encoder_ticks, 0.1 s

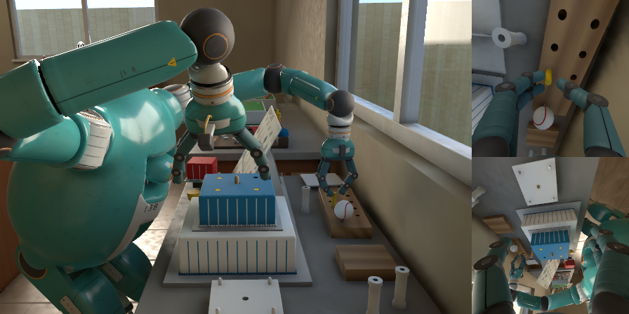R joints 104 105 -49 107 134 -96 -152, 412 -306 271, -7 42 -91, -98 -18 0, 126, tips 0 -72 145, 12 71 147, -12 71 147. L joints 124 64 -92 89 -77 80 72, 576 187 86, -1 -1 -100, 93 37 -1, 17, tips 0 18 145, 12 -16 147, -12 -16 147. Torso joints 340. Base. Camera 623 -939 474, -27 93 -26, 96 28 -2
3235,3247,1486,3262,3574,954,315,126,0,-72,145,12,71,147,-12,71,147,3460,2773,999,3064,1176,2956,2868,17,0,18,145,12,-16,147,-12,-16,147,340,0,0,2048

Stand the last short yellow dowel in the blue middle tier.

3236,3247,1486,3262,3574,954,315,126,0,-72,146,12,71,147,-12,71,147,3449,2768,995,3067,1163,2944,2869,8,0,13,145,12,-10,147,-12,-11,146,340,0,0,2048
